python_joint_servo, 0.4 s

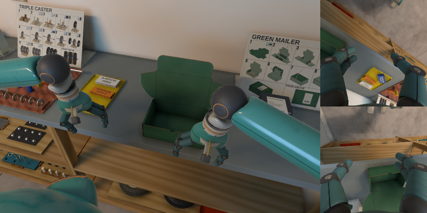R joints 81 83 -52 128 103 -85 -27, 374 -221 1030, 8 15 -99, -4 99 15, 100, tips 0 -59 145, 12 58 147, -12 58 146. L joints 84 60 -49 126 91 -98 24, 387 130 1030, 15 -8 -99, -50 85 -15, 79, tips 0 49 146, 12 -48 147, -12 -48 147. Torso joints 471. Base. Camera 3 -207 1551, 71 19 -68, 28 -96 2
right.servo_j([1.415, 1.453, -0.910, 2.227, 1.796, -1.490, -0.467])
right.gripper.move(0.100)
right.move_thumb(0.000, -0.059, 0.145)
right.move_index(0.012, 0.058, 0.147)
right.move_middle(-0.012, 0.058, 0.146)
left.servo_j([1.467, 1.049, -0.856, 2.198, 1.593, -1.715, 0.419])
left.gripper.move(0.079)
left.move_thumb(0.000, 0.049, 0.146)
left.move_index(0.012, -0.048, 0.147)
left.move_middle(-0.012, -0.048, 0.147)
torso.move(0.471)
base.move(0.000, 0.000, 0.000)

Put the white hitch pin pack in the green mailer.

right.servo_j([1.413, 1.450, -0.912, 2.219, 1.795, -1.490, -0.474])
right.move_thumb(0.000, -0.060, 0.145)
left.servo_j([1.468, 1.045, -0.859, 2.189, 1.591, -1.716, 0.414])
left.gripper.move(0.080)
base.move(0.047, -0.020, 0.001)
